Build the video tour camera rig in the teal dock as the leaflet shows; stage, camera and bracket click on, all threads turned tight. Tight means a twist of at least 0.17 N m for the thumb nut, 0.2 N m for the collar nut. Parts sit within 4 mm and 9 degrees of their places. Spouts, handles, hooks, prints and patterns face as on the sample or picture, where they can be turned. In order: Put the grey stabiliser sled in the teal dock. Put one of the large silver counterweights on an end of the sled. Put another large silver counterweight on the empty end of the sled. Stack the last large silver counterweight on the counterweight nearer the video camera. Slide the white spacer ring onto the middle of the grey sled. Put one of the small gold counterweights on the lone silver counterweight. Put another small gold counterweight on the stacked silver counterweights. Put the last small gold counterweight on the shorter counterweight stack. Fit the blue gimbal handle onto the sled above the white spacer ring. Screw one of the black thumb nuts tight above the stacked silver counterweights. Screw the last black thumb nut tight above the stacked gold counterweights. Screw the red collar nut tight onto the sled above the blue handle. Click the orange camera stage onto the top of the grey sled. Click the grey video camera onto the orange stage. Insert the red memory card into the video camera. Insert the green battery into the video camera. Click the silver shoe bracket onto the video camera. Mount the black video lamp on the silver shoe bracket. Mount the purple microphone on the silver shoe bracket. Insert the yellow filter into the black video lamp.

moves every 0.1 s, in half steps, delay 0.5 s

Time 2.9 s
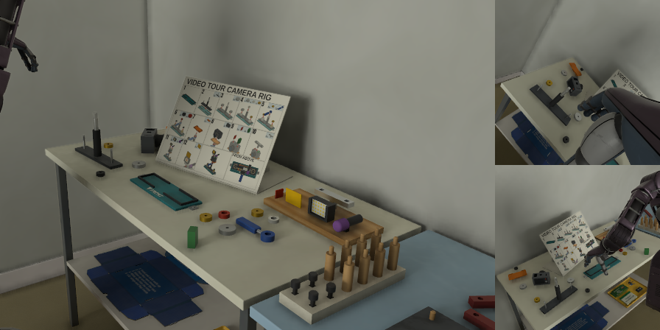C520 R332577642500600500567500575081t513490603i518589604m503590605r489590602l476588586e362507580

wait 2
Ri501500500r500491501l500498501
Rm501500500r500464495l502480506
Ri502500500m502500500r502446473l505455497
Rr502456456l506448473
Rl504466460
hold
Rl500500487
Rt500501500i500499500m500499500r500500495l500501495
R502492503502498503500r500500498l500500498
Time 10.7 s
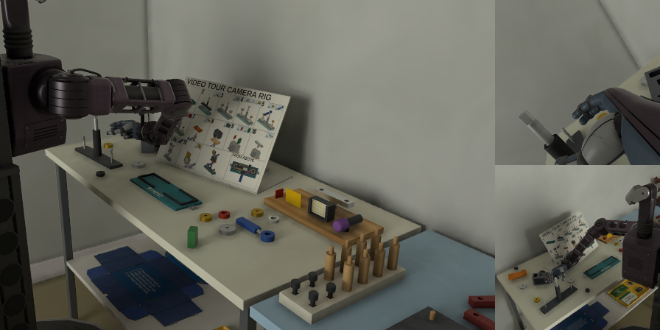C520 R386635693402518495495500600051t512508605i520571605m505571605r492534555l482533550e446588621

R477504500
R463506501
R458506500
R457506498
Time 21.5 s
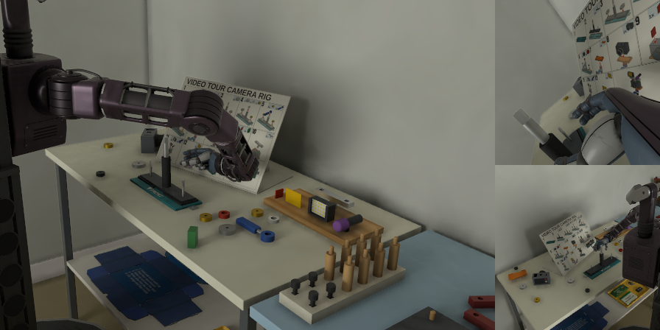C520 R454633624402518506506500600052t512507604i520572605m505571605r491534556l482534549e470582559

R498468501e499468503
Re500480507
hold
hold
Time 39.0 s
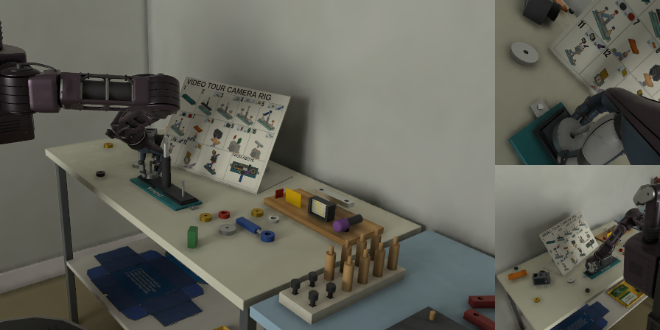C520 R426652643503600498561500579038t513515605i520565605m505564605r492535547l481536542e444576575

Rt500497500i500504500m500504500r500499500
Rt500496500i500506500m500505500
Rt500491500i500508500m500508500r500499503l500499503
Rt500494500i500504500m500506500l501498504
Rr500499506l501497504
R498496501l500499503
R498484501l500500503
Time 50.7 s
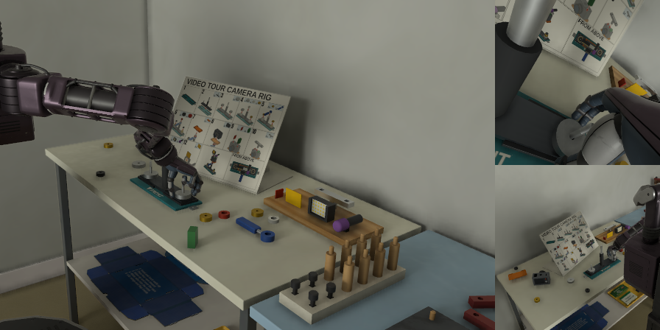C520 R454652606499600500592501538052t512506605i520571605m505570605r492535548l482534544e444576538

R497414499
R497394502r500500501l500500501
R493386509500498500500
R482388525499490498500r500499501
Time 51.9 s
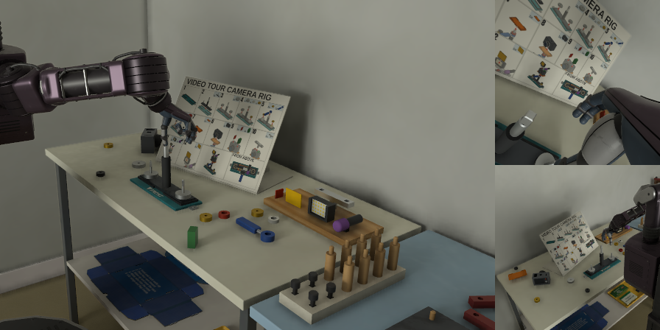C520 R448616616500600501586500550056t512505605i520573605m505573605r492534556l482533550e442557538

R437536596503462501500t500499500i500501500m500501500
R438536595503462501500e483520592
R438538595502462499500m500501500
R438544595502462499500
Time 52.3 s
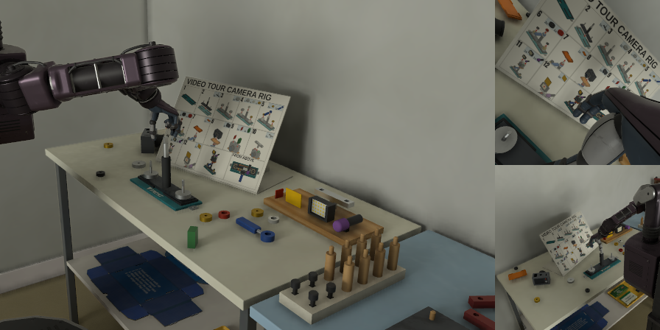C520 R436620636500600499571501571057t512505605i520574605m505574605r492534556l482533550e445556557

R442552591502462499500t500499500i500501500
R448566580502460499500
R455578569502462499500
R469578546500470500500
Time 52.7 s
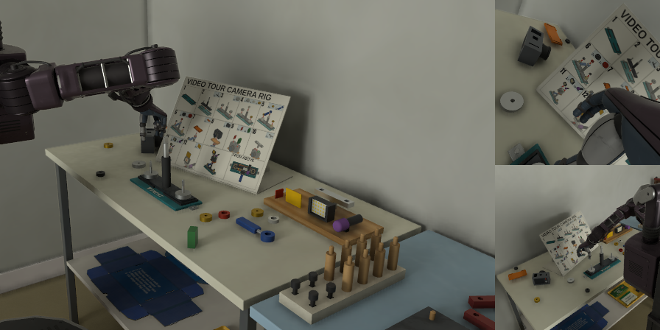C520 R424627655500600500550500587058t512504605i520575605m505575605r492534556l482533550e443560576

R484566524500480500500
R494540506502490499500
R500516500
hold
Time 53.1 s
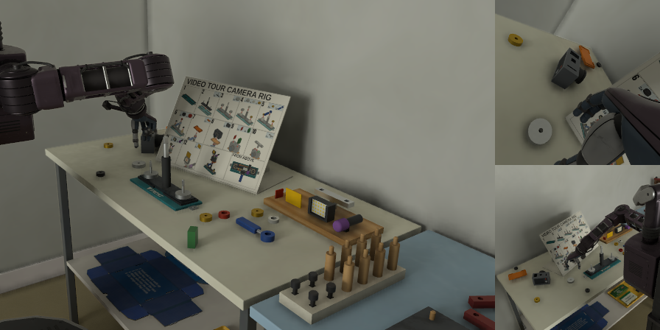C520 R413638672500600500526500597060t512503605i520576605m505575605r492534556l482533550e438567593

R500500500500500500500
hold
hold
R498516501
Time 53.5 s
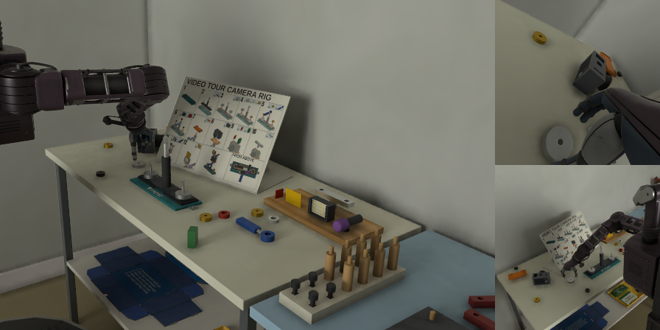C520 R410649677500600500513500599060t512503605i520576605m505575605r492534556l482533550e434575599

R500534500t500504500i500496500m500497500
R497540499i500498500m500498500
R497532499i500497500m500497500
R497518499t500504500i500497500m500497500
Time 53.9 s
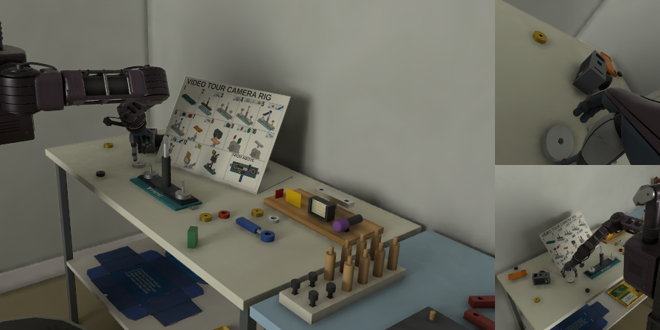C520 R411649677500600500513500599060t512503605i520576605m505575605r492534556l482533550e434576599

Rt500499500i500499500m500499500
Rt500499500i500499500
Rt500504500i500495500m500495500
Rt500504500
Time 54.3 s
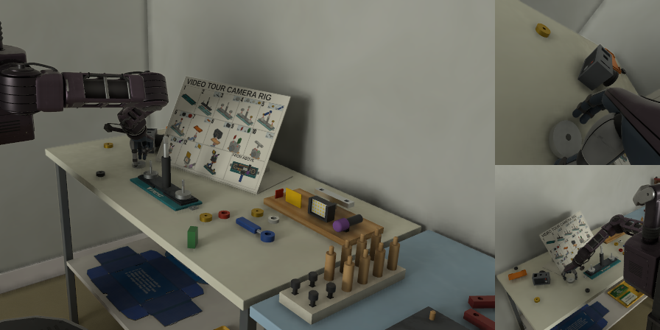C520 R411655677500600500513500599055t512506605i520573605m505573605r492534556l482533550e433580599

Rt500504500i500495500m500495500
Rt500504500i500495500m500495500
Rt500504500i500495500m500495500
Rt500504500i500495500m500495500
Rt500502500i500499500m500499500
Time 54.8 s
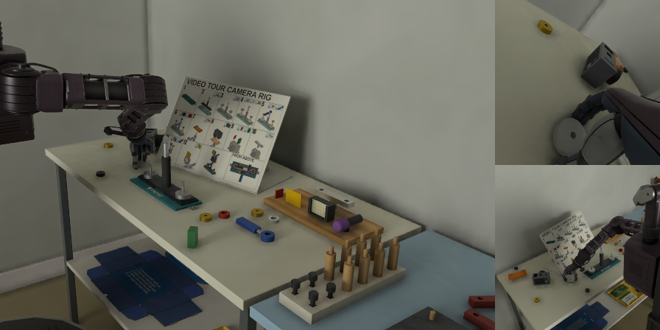C520 R411657677500600500513500599049t512509605i520569605m505570605r492534556l482533550e433582599

Rt501508499i499497500m500497499r500500499l500500499
Rt501514498i499495499m500495498r500500497l500500498
Rt501516497i499493499m500493498
Rt501517497i499491498m500491498l500500498
Rr500500498l500500498
Rt501516497r500500498
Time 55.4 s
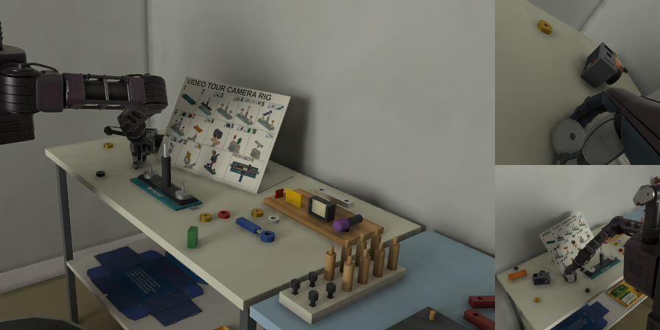C520 R411657677500600500513500599040t512511605i520564606m505564606r492534556l482533550e433582599

Rr500500498l501501498
hold
Rr500500498l500501498
hold
hold
Rr500501498l500500498
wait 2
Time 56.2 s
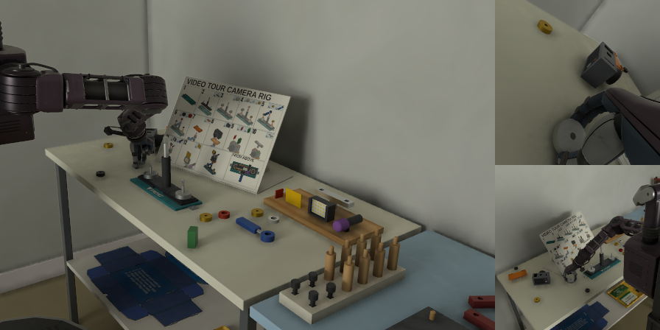C520 R411657677500600500513500599038t513513604i520563605m505563605r492533550l482534545e433582599

R498480497
R502462492500502500500t500516497r499501499l500501500
R514444466500508500500
R526438438500514500500
R537440415500518500500
R543444404500520500500
R546450398498522501500e535458399
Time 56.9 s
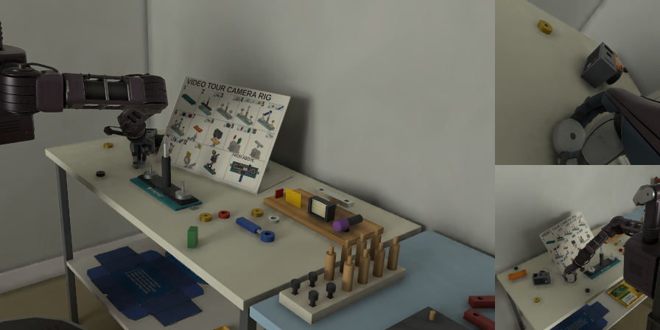C520 R411656677500600500513500599038t513513604i520563605m505563605r492534548l482535543e433581599

R544456399500522500500e526466400
R536476416500520500500e518480414
R526492438498514501500
R514500466497508499500
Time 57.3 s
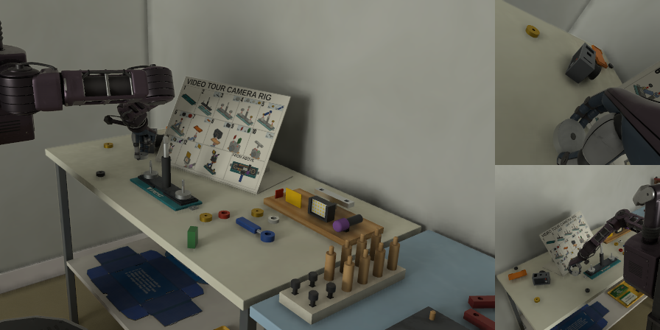C520 R415645667500600501521499598038t512513604i520563605m505563606r491535547l482535543e440573589

hold
hold
hold
hold
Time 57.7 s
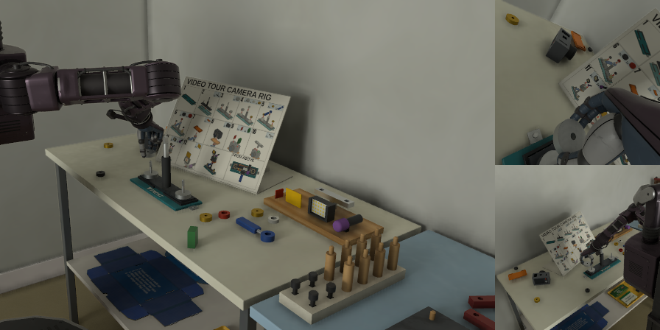C520 R424637648500600501535499594038t512513604i520563605m505563606r491535547l482535543e445567570

R498508501
R497518502
R497524502t502516497r500501500
R498524501
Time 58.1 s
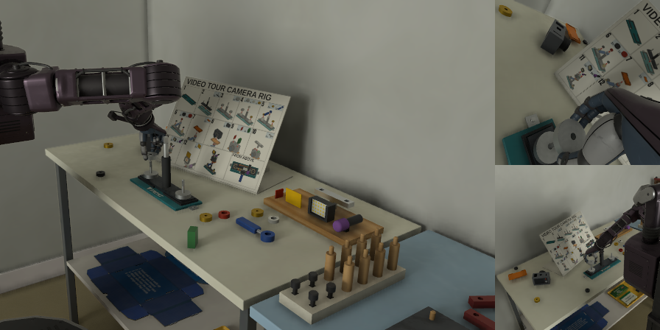C520 R426637643500600500538500592038t512513604i520563605m505563606r491535547l482535543e446567566

R498532501
R498542501
R497540499
R497528499
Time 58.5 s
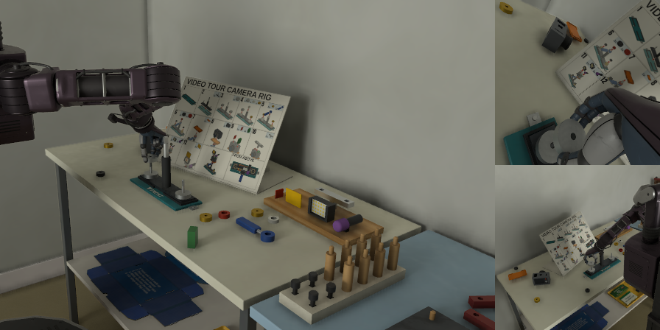C520 R426639643500600500538500592038t512513604i520563605m505563606r491535547l482535543e446568566

R497512499
hold
hold
R498500501t501512498i500494499m500494498
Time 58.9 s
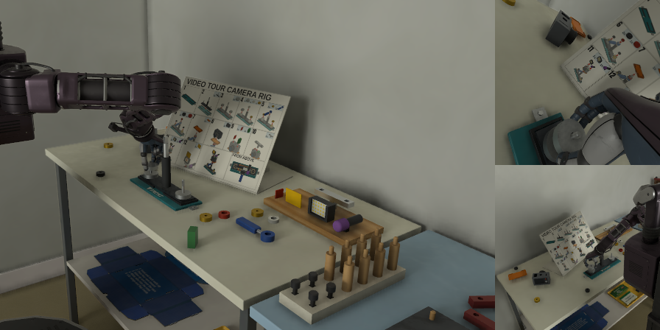C520 R426647643500600500538500592038t512513604i520563605m505563606r491536547l482536543e446573567

Rt500504500i500498500m500498500
Rt500499500i500501500m500501500
Rt500497500i500504500m500503500
Rt500495500i500505500m500505500
Rt500492500i500508500m500510500r500500501l500499503
Rt500495500m500507500r500498505l501498504
Rt500498500r500499504l501497504
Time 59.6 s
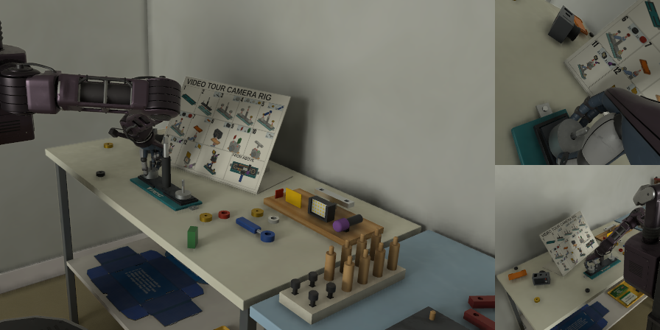C520 R426649643500600500538500592039t512512604i520563605m505563606r491536547l482536543e445577567

R498496501l500499504
R498484501r500498503
R498466501r500498503l500500502
R497440499r500499503
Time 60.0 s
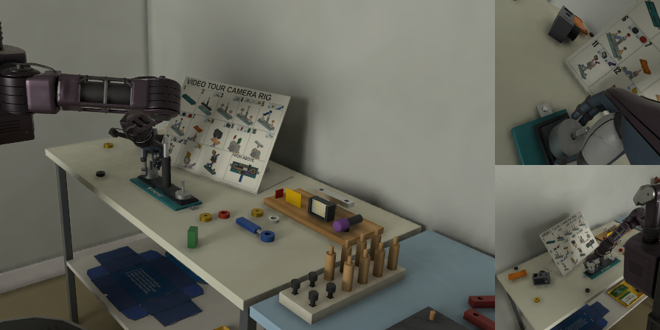C520 R426650643500600500538500592052t512506605i520570605m505571606r491536548l482535544e445577567

R497416499l501500501
R497398499e496422489
R498388501500500500500r500501501e492414484
R503384498500502500500
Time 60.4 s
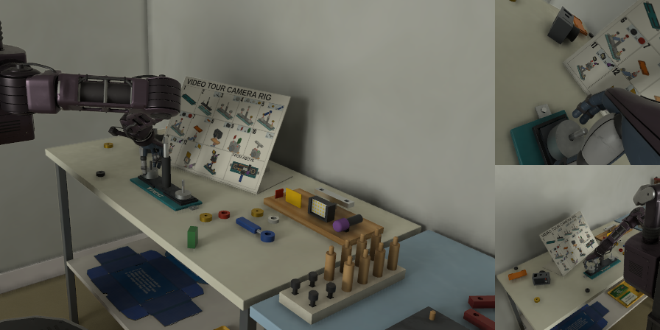C520 R426648644500600500538500592055t512505605i520573605m505573606r491534553l481533548e446576567

R513386490500506500500t500501500i500499500m500499500
R536402474500516500500
R558424461500524500500
R577464446498532501500
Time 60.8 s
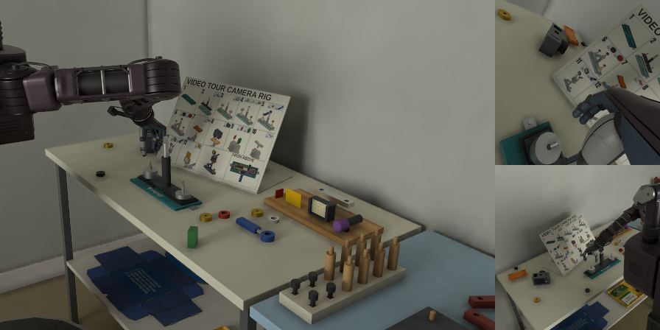C520 R426631643501600500538500592055t512505605i520573605m505573606r491533555l482533550e446565565

R588500440498536501500e498506434
R588526438500538500500t500501500
R588538440499538498500
R588544440499538498500t501506500i499497500m500497499r500500499
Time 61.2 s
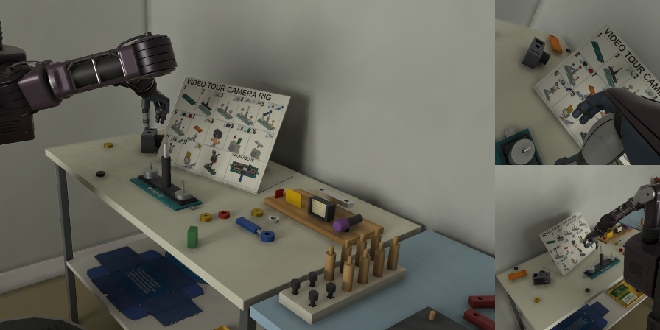C520 R431610640501600501545499590054t512506605i520572605m505572606r492534555l482533550e443551558

R588546440499536498500t501500500i500499500m500499500r501500500
R587546439500536500500t500505500i500497500m500497500r500500499
R585544440500536500500t500499500i501500500m500500501r500500501e497524472
R587544439499538498500i500501500m500499500
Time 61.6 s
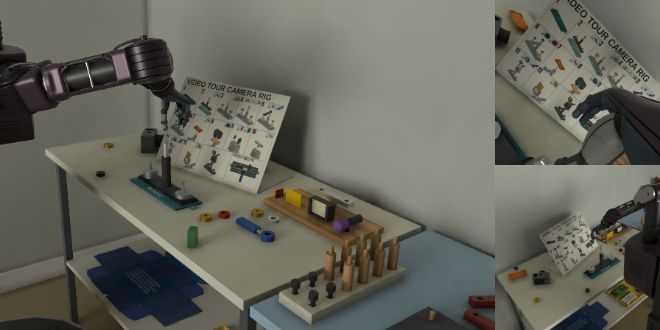C520 R448610628500600501565500576054t512506605i520572605m505572606r492534555l482533550e442551545

R586542441499538498500t500499500i500501500
R585544440499538498500
R587544439499536498500t500501500i500499500m500499500
R588544440499536498500m500500499
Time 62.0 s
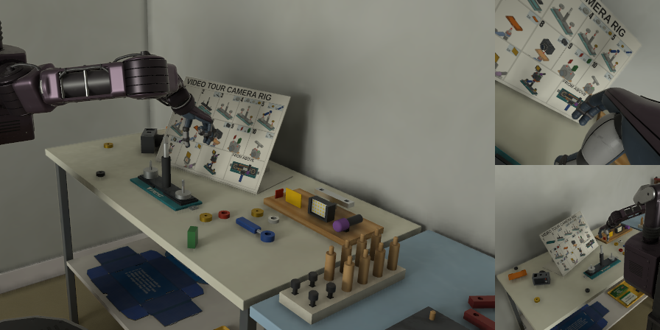C520 R465620616499600500582500558048t513509605i520570605m505570605r492534555l482533550e442558537

R588544440499538498500m500499500
R586544441500538500500i500499500e507518519
R585544440500536500500t500501500
R584546442501536497500
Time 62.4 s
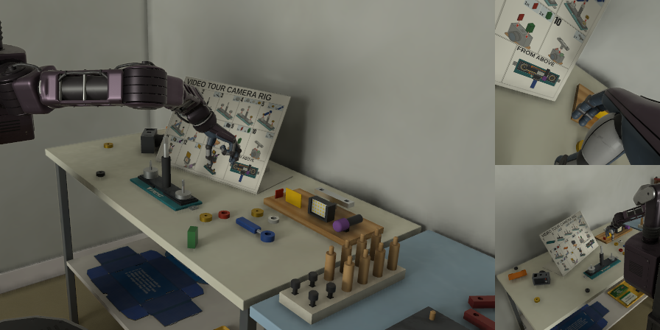C520 R483628604500600500594500535049t513509605i520570605m505569605r492534556l482533550e442563533

R581550444501534497500
R563546457499526498500
R543540470499518498500
R520524486499510498500
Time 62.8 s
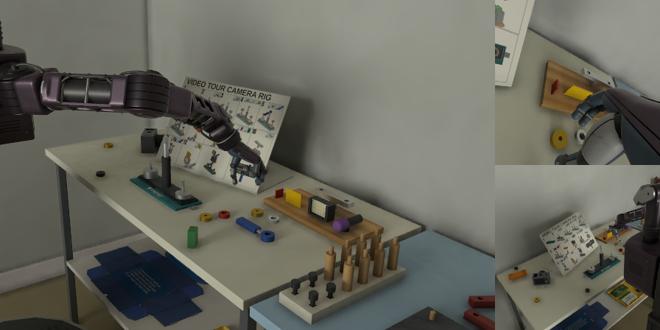C520 R500638591499600500599501511047t513509605i520569605m505569605r492534556l482533550e443567535

hold
hold
hold
R499516503
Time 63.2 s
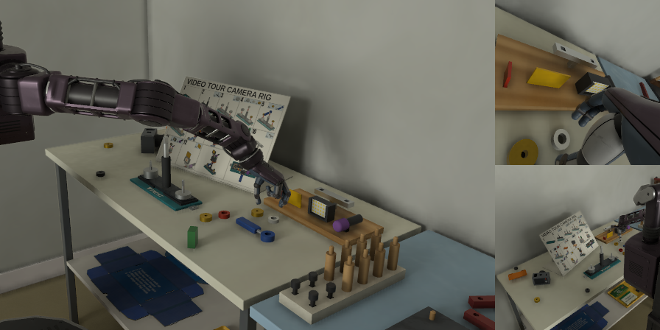C520 R515647581499600500600501490046t513510605i520569605m505568605r492534556l482533550e445573542

R498532504t500504500i500495500m500496500
R497536502t500505500i500498500m500498500r500500499
R497528502t500504500i500496500m500497500
R498516501t500504500m500498500
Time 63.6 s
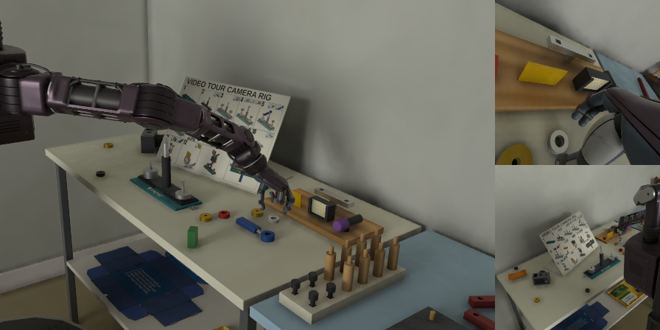C520 R516649580500600500599500487046t513510605i520569605m505568605r492534556l482533550e445576544

Rt500499500i500499500m500499500
Rt500499500i500499500
Rt500504500i500495500m500495500
hold
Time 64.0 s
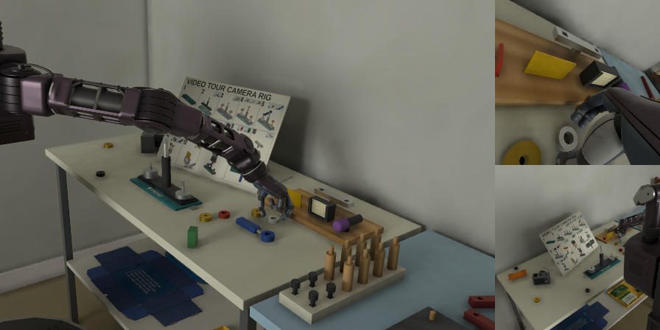C520 R516655580500600500599500487040t513513605i520566605m505566605r492534556l482533550e445579546

Ri500495500m500495500
Rt500505500i500495500m500495500
Rt500505500i500495500m500495500
Ri500495500m500495500
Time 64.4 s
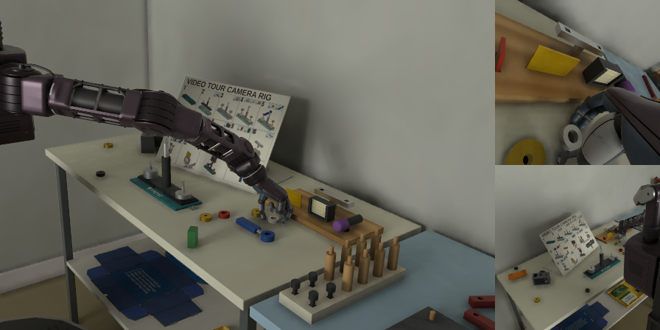C520 R516657580500600500599500487038t513514605i520564605m505565605r492534555l482533550e445580547

Rt500501500i500499500m500499500
Rt500506498i499498499m500498498
Rt500511497i499496499m500496498r500500498l500500498
Rt501514496i499494498m500494497
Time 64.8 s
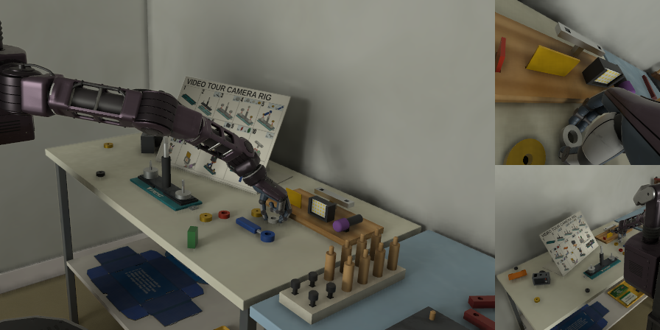C520 R516657580500600500599500487026t513520605i520558605m505558606r492534555l482533550e445580547

Rr500500497
Rt501512497m500493498l501500498
Rr500500498
Rr500500498l501500498
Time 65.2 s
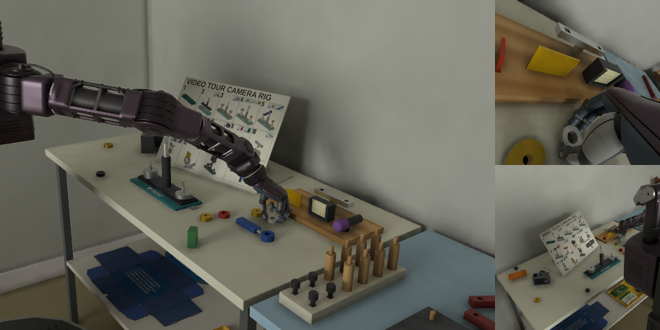C520 R516657580500600500599500487024t513520605i520556605m505557605r492534555l482533550e445580547

hold
Rr500500498l500500498
R497488499
R496472500r500500498l500500498
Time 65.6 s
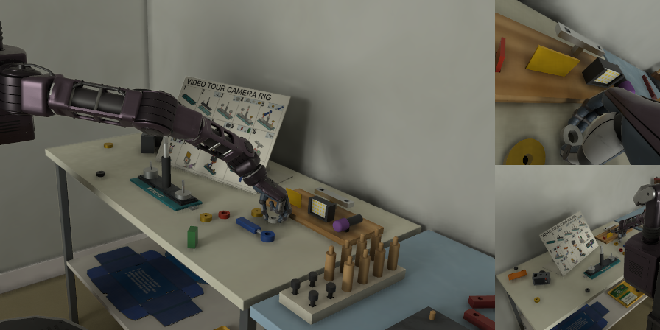C520 R516657580500600500599500487023t513521604i520556605m505557605r492534552l482533547e445580547

R480454510501494497500
R454442525500484500500
R430436539500474500500
R413440550500466500500r499501499l500501500
R405446552500464500500e488464456
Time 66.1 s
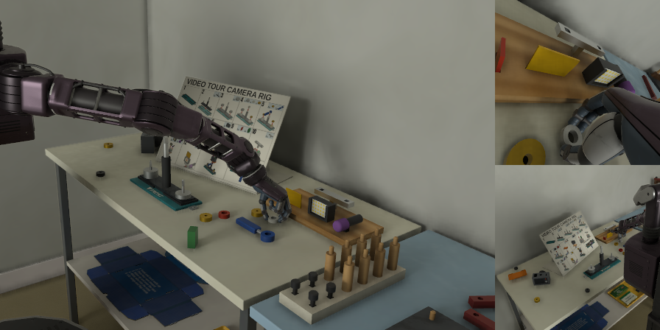C520 R516656580500600500599500487023t513521604i520556605m505557605r492533550l482533545e445580547

R402448554501462502500e488466465
R403448556501462502500
R401450557499462503500r500501499l500501499
R401448557498462501500
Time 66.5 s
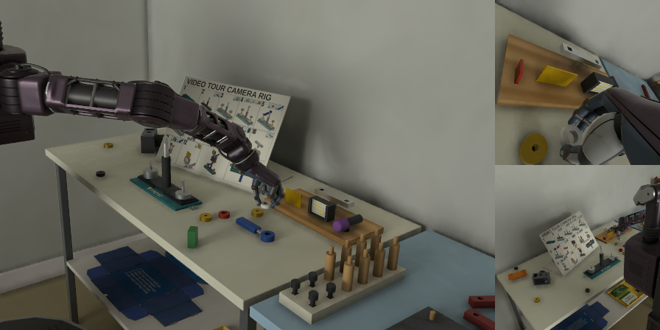C520 R509646584500600500600500496023t513521604i520556605m505557605r492533548l482533544e444573540

R401450557498462501500
R403448556501464502500
R403450556501464502500
R403450556501462502500e500468516
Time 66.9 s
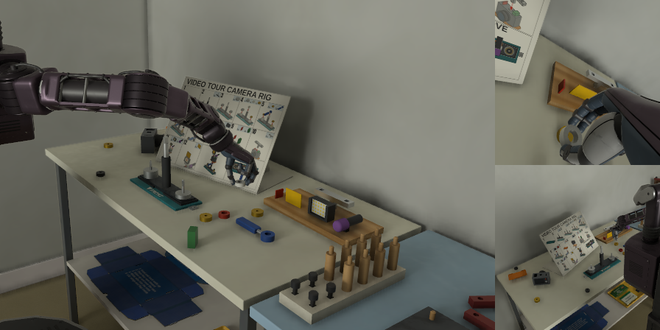C520 R491636595501600500598499521023t513521604i520556605m505557605r491534548l482534544e442566532

R403450556498462501500
R403452556498462501500
R403454556501462502500
R413466550501466502500
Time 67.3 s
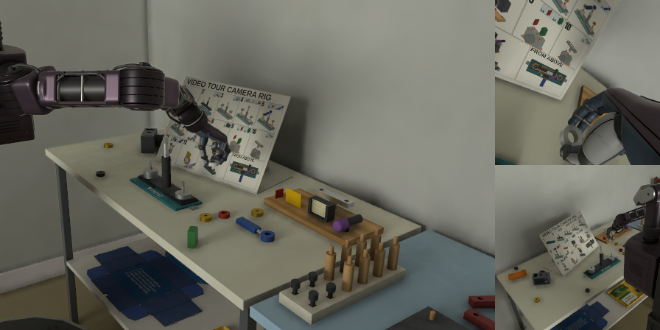C520 R473626606501600500589499545023t513521604i520556605m505557605r491535547l482535543e441562531

R430482539501474502500
R454496525500484500500
R478500511500492500500
R493500504
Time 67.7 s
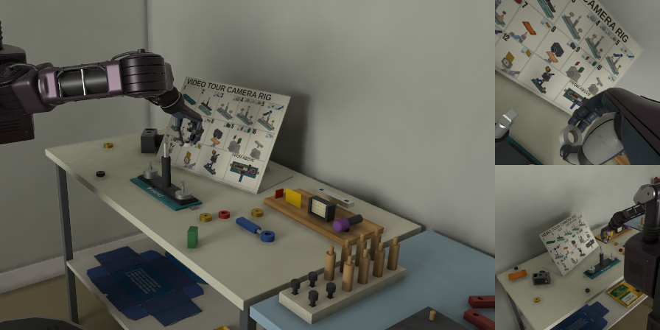C520 R454616617501600500575499566023t513521604i520556605m505557605r491535547l482535543e441556536

hold
hold
hold
R500510500
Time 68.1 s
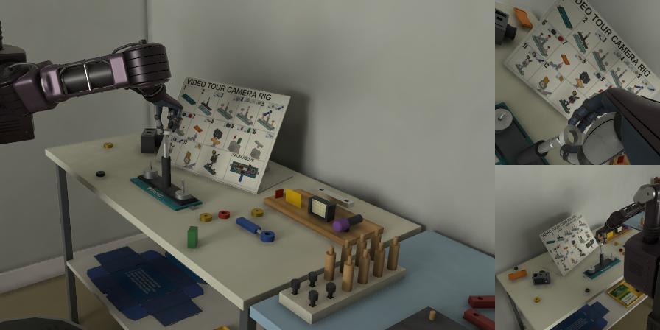C520 R440612625501600500562500579023t513521604i520556605m505557605r491535547l482535543e442553542

R500520500
R500526500e502508503
R497524499
R497520499
R497520499
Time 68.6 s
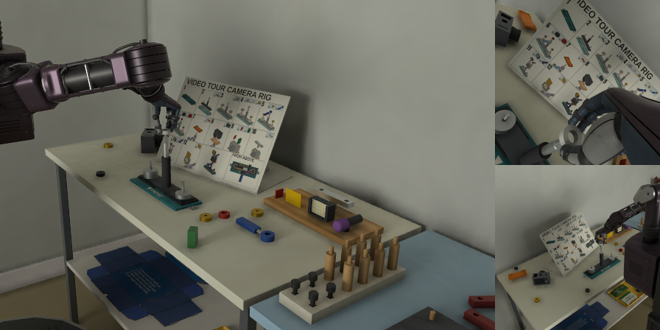C520 R440612625501600500561499579023t513521604i520556605m505557605r491535547l482535543e442553542

R498526501
R498534501
R498542501
R498544501
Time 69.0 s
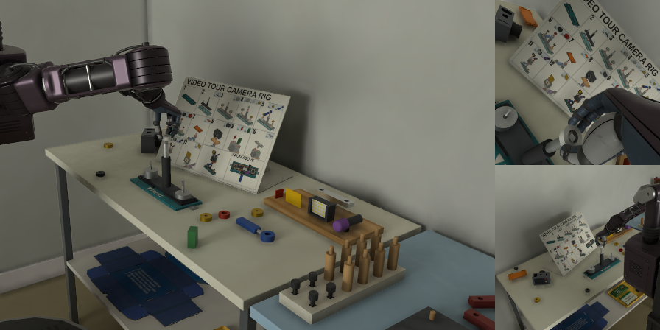C520 R440617625501600500561499579023t513521604i520556605m505557605r491535547l482535543e443554543

R498538501
R498526501500500500500
hold
hold
